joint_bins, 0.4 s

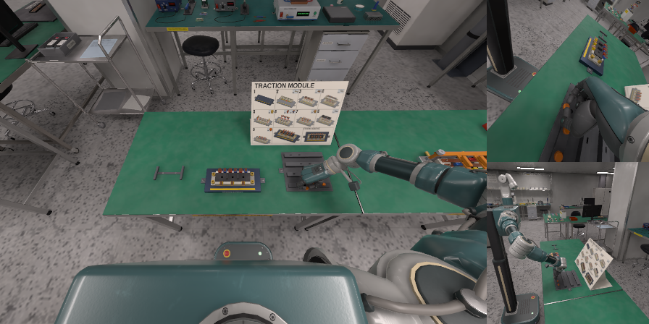R joints 63 69 -103 93 122 -50 -88, 370 -275 21, -13 -4 -99, -2 100 -3, 2, tips 18 34 106, 18 58 108, 6 44 66, -10 40 60, -21 40 54. Torso joints 784. Base. Head 0 60. Camera 119 -5 689, 50 0 -87, 0 -100 0

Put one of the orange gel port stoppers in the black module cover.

152 142 122 155 120 127 161 0 128 128 128 128 128 128 128 128 128 128 128 128 128 128 128 128 128 128 128 128 128
